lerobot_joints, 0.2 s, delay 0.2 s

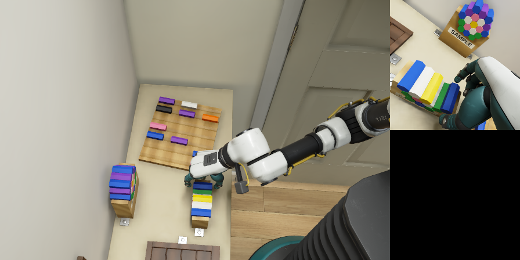R joints -19 25 118 4 -65 38, 359 -350 87, 3 5 -100, 93 -38 1, 42, tips 15 8 124, 15 85 126, 6 43 71, -10 41 61, -22 40 55. Torso joints 452. Camera 533 33 1040, -19 -50 -85, -95 32 2
{"j1.pos": -18.6, "j2.pos": 25.1, "j3.pos": 118.0, "j4.pos": 4.2, "j5.pos": -64.5, "j6.pos": 38.2, "grip.pos": 44, "thumb_x.pos": 15.2, "thumb_y.pos": 7.5, "thumb_z.pos": 124.2, "index_x.pos": 15.0, "index_y.pos": 85.5, "index_z.pos": 125.7, "middle_x.pos": 6.2, "middle_y.pos": 43.4, "middle_z.pos": 70.6, "ring_x.pos": -10.3, "ring_y.pos": 40.9, "ring_z.pos": 61.3, "little_x.pos": -22.0, "little_y.pos": 39.8, "little_z.pos": 55.4, "t1.pos": 452.1}

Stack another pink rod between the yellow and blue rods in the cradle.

{"j1.pos": -18.9, "j2.pos": 30.9, "j3.pos": 122.2, "j4.pos": 7.4, "j5.pos": -68.4, "j6.pos": 42.4, "grip.pos": 43, "thumb_x.pos": 15.2, "thumb_y.pos": 8.5, "thumb_z.pos": 124.2, "index_x.pos": 15.1, "index_y.pos": 86.1, "index_z.pos": 125.7, "middle_x.pos": 6.2, "middle_y.pos": 43.5, "middle_z.pos": 73.5, "ring_x.pos": -10.2, "ring_y.pos": 40.8, "ring_z.pos": 64.5, "little_x.pos": -21.2, "little_y.pos": 39.8, "little_z.pos": 58.6, "t1.pos": 452.1}
